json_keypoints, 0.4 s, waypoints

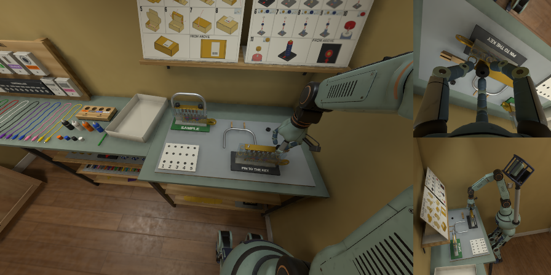R 392 -58 181, 1 0 -100, 1 100 0, 34, tips 0 -25 147, 22 13 147, -22 12 147. Base. Camera 46 217 665, 60 6 -80, 10 -100 0
{"arm": {"points": [390.9, -57.9, 300.6, 392.1, -85.5, 180.7, 392.6, -31.2, 180.6], "thumb": [0.0, -25.4, 147.0], "index": [21.6, 12.7, 146.9], "middle": [-21.8, 12.2, 146.9]}, "base": [0.0, 0.0, 0.000]}

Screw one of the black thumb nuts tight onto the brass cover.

{"arm": {"points": [391.3, -57.1, 300.5, 409.8, -70.7, 180.8, 375.1, -45.7, 180.2], "thumb": [0.0, -19.4, 147.0], "index": [16.6, 9.7, 146.9], "middle": [-16.8, 9.3, 146.9]}, "base": [0.0, 0.1, 0.000]}
